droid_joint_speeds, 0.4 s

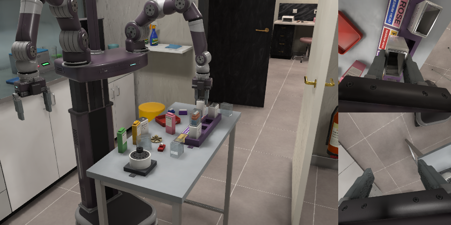R joints 59 20 25 105 0 30 -59, 246 -496 263, 0 0 -100, 0 100 0, 94. L joints 13 46 20 99 -1 16 -78, 428 276 137, -1 0 -100, 91 42 -1, 39. Torso joints 903. Base. Camera 1335 -962 696, -62 68 -38, 74 67 -1

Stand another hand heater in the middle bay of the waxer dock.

[0.01, 0.00, 0.00, 0.00, 0.00, 0.00, -0.01, 0.00, -0.03, 0.27, -0.09, -0.34, -0.03, 0.14, -0.22, 0.70, 0.000, 0.000, 0.000, 0.000]
